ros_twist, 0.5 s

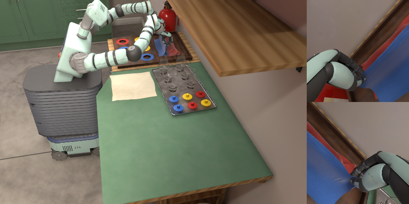R 709 -28 86, 0 0 -100, 100 2 0, 0, tips 13 37 103, 19 47 105, 4 46 104. L 701 180 86, 0 0 -100, -100 -2 0, 0, tips 14 -36 102, 18 -48 105, 3 -48 105. Base. Camera 394 -1583 943, 11 75 -65, 99 -15 0

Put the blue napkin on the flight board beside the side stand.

right_twist: {linear: {x: 0.050, y: -0.001, z: -0.045}, angular: {x: 0.00, y: 0.00, z: 0.00}}
right_gripper: {position: 0.000}
right_thumb: {thumb_x: 0.000, thumb_y: 0.000, thumb_z: 0.000}
right_index: {index_x: 0.000, index_y: 0.000, index_z: 0.000}
right_middle: {middle_x: 0.000, middle_y: 0.000, middle_z: 0.000}
left_twist: {linear: {x: 0.050, y: 0.000, z: -0.045}, angular: {x: 0.00, y: 0.00, z: 0.00}}
left_gripper: {position: 0.000}
left_thumb: {thumb_x: 0.000, thumb_y: 0.000, thumb_z: 0.000}
left_index: {index_x: 0.000, index_y: 0.000, index_z: 0.000}
left_middle: {middle_x: 0.000, middle_y: 0.000, middle_z: 0.000}
cmd_vel: {linear: {x: 0.000, y: 0.000}, angular: {z: 0.000}}
